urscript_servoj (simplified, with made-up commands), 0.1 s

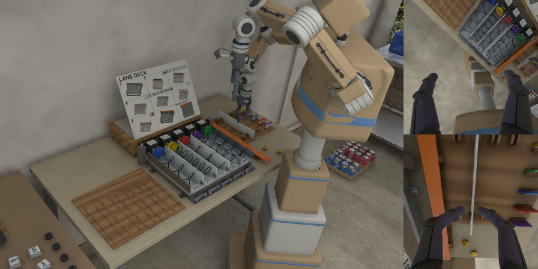R joints 72 56 -119 104 -49 -19 -92, 274 -380 81, 0 0 -100, -71 -71 0, 23, tips 0 -20 146, 0 20 147. L joints 136 3 -116 81 -76 49 -106, 393 111 495, 0 0 -100, 0 -100 0, 126, tips 0 75 146, 0 -74 147. Torso joints 720. Base. Camera 531 1366 1105, -3 -84 -55, -100 -3 9
right: servoj([1.2557, 0.9822, -2.0738, 1.8120, -0.8478, -0.3363, -1.6060])
right: rq_move(209)
right: set_thumb([0.000, -0.020, 0.146])
right: set_index([0.000, 0.020, 0.147])
left: servoj([2.3735, 0.0456, -2.0222, 1.4169, -1.3245, 0.8489, -1.8521])
left: rq_move(0)
left: set_thumb([0.000, 0.075, 0.146])
left: set_index([0.000, -0.074, 0.147])
set_torso([0.720])
set_base([0.000, 0.000, 0.0000])

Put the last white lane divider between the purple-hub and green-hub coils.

right: servoj([1.2325, 0.9868, -2.0794, 1.7953, -0.8163, -0.3421, -1.6313])
left: servoj([2.3730, 0.0457, -2.0235, 1.4160, -1.3243, 0.8491, -1.8532])
set_base([0.000, 0.000, -0.0002])
